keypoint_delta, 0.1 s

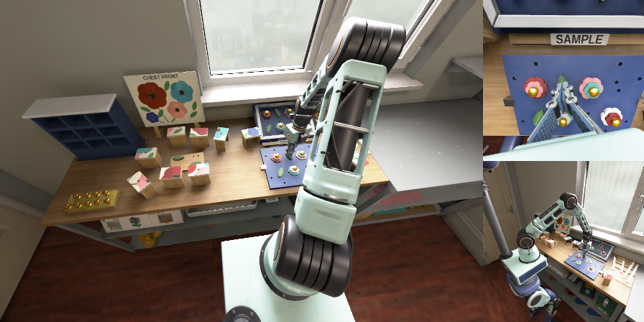R 241 694 552, 0 100 0, 92 0 39, 0. Base. Head -8 54. Camera 740, 0 81 59, 100 0 0

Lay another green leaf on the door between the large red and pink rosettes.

R499490500500500500500500500 B500500500
